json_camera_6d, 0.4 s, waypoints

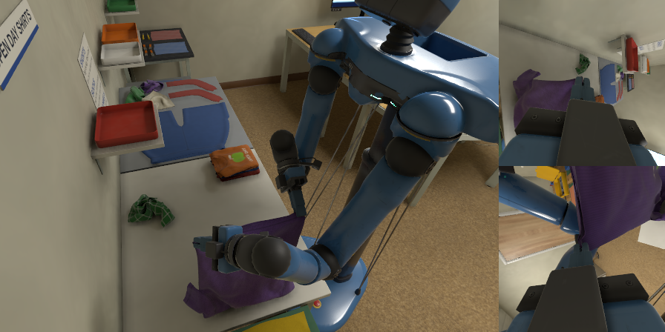R 144 132 828, 19 93 -32, -23 35 91, 3. L -118 186 708, -71 6 70, 1 -100 9, 3. Base. Camera 1023, 3 -73 -68
{"right": {"position": [0.144, 0.132, 0.828], "rotation": [-0.955, 0.100, -0.279, -0.228, 0.354, 0.907], "gripper": 0.003}, "left": {"position": [-0.118, 0.186, 0.708], "rotation": [-0.699, -0.069, -0.711, 0.005, -0.996, 0.091], "gripper": 0.003}, "base": [0.000, 0.000, 0.000]}

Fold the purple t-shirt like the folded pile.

{"right": {"position": [0.112, 0.140, 0.867], "rotation": [-0.954, 0.107, -0.280, -0.236, 0.308, 0.922], "gripper": 0.000}, "left": {"position": [-0.152, 0.194, 0.752], "rotation": [-0.721, -0.075, -0.689, -0.044, -0.987, 0.152], "gripper": 0.000}, "base": [0.000, 0.000, 0.000]}
